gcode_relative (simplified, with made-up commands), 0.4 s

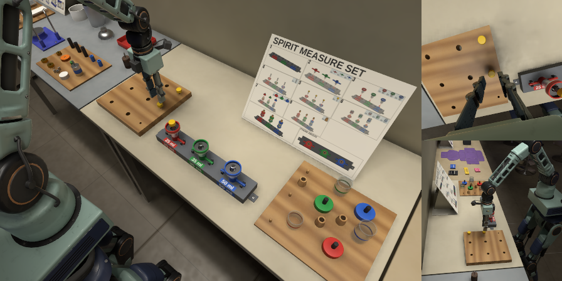R 524 139 942, 0 0 -100, -14 -99 0, 36. Base. Camera 49 -462 1587, 49 38 -78, 55 -83 -6

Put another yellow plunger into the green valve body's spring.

G91 G1 X0.6 Y0.1 Z-26.0
